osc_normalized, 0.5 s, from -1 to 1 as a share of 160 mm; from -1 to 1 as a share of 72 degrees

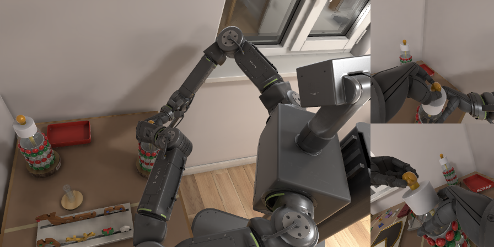R 488 -61 187, -23 91 -34, 97 25 1, 66, tips 12 -2 106, 18 76 106, 3 77 105, -10 78 102, -24 89 84. L 492 -58 274, 11 -74 -66, -99 -13 -1, 10, tips 14 -23 104, 13 -53 105, 6 -38 52, -9 -36 47, -19 -35 43. Base. Camera 322 464 915, 7 -66 -74, -96 -26 14

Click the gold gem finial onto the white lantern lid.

[0.000, 0.000, 0.000, 0.000, 0.000, 0.000, -0.27, 0.000, 0.000, 0.000, 0.000, 0.000, 0.000, 0.000, 0.000, 0.000, 0.000, 0.000, 0.000, 0.000, 0.000, 0.000, -0.002, -0.002, 0.005, 0.000, 0.000, 0.000, 1.00, 0.000, 0.000, 0.000, 0.000, 0.000, 0.000, 0.000, 0.000, 0.000, 0.000, 0.000, 0.000, 0.000, 0.000, 0.000, 0.000, 0.000, 0.000]
